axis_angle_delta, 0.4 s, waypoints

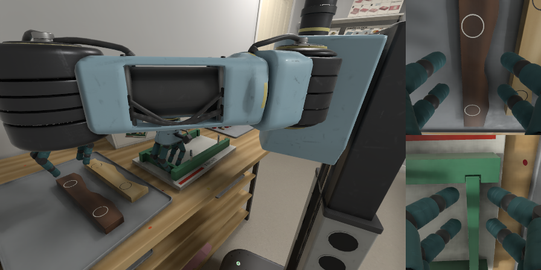R 387 100 52, 1 3 -100, 22 98 3, 26, tips 19 -21 131, 19 21 131, -19 21 131, -19 -21 131. L 563 299 108, 0 -1 -100, -18 -98 1, 51, tips 19 33 131, 19 -34 131, -19 -34 131, -19 34 131. Base. Camera 76 521 376, 38 -84 -39, -90 -43 4

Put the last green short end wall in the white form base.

right position: 0.2 -0.6 6.4; rotation: -0.01 0.04 -1.00 0.8; gripper: 2.7; thumb: 0.0 0.0 0.0; index: 0.0 0.0 0.0; middle: 0.0 0.0 0.0; ring: 0.0 0.0 0.0
left position: 0.0 0.0 0.0; rotation: 0.99 0.11 0.01 0.1; gripper: 5.1; thumb: 0.0 0.0 0.0; index: 0.0 0.0 0.0; middle: 0.0 0.0 0.0; ring: 0.0 0.0 0.0
base: 0.0 0.0 0.0
